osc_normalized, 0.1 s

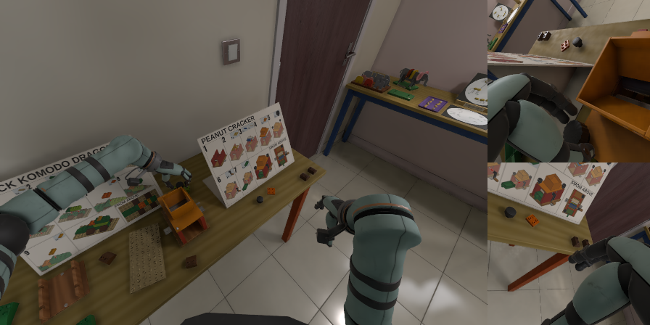R 360 -188 971, -3 0 -100, 100 0 -3, 81, tips 13 -10 103, 18 89 104, 3 90 105. L 527 247 895, 0 1 -100, -33 95 1, 35, tips 12 -15 104, 18 -63 105, 3 -63 105. Base. Head 2 40. Camera 120 4 1418, 71 3 -70, 4 -100 0

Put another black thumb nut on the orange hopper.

[0.000, 0.000, 0.000, 0.000, 0.000, 0.000, -1.00, 0.000, 0.000, 0.000, 0.000, 0.000, 0.000, 0.000, 0.000, 0.000, 0.000, -0.002, 0.096, 0.000, 0.000, 0.000, 0.13, 0.000, 0.000, 0.000, 0.000, 0.000, 0.000, 0.000, 0.000, 0.000, 0.000, 0.000, 0.000, 0.000, 0.000]
